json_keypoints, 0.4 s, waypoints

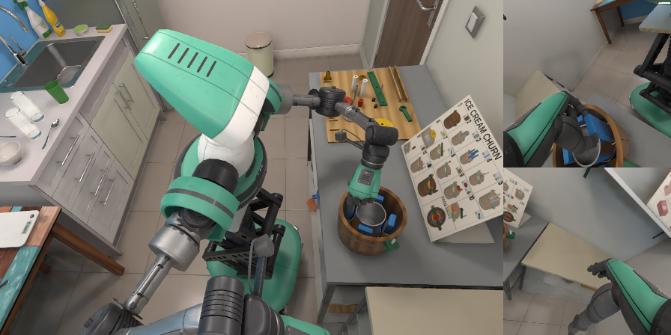R 348 -414 430, 0 0 -100, 100 -1 0, 96, tips 15 -12 123, 21 106 124, 4 106 125, -13 107 122, -28 104 102. L 401 31 193, 1 7 -100, 16 98 7, 24, tips 16 -20 124, 15 -73 126, 7 -45 63, -11 -43 56, -22 -42 51. Base. Camera 346 -471 1004, -28 53 -80, 94 31 -13
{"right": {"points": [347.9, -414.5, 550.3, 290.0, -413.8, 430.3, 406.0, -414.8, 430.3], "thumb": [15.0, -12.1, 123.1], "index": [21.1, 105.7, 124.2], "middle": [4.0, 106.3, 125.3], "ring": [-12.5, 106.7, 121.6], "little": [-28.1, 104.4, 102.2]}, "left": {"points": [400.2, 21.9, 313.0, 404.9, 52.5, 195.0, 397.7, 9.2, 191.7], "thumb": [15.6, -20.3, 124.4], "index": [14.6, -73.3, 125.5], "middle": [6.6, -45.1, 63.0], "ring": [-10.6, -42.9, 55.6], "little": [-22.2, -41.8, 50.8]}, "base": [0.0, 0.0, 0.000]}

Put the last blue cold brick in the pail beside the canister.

{"right": {"points": [348.0, -414.3, 550.7, 289.9, -414.3, 430.7, 405.9, -414.3, 430.6], "thumb": [14.9, -12.0, 123.1]}, "left": {"points": [403.4, 37.7, 296.7, 405.4, 54.2, 177.0, 400.6, 25.0, 176.5], "thumb": [16.7, -33.2, 122.0], "index": [16.1, -61.5, 123.3], "middle": [6.6, -44.3, 63.6], "ring": [-10.3, -42.8, 55.6], "little": [-21.6, -41.3, 51.0]}, "base": [0.0, 0.1, 0.000]}
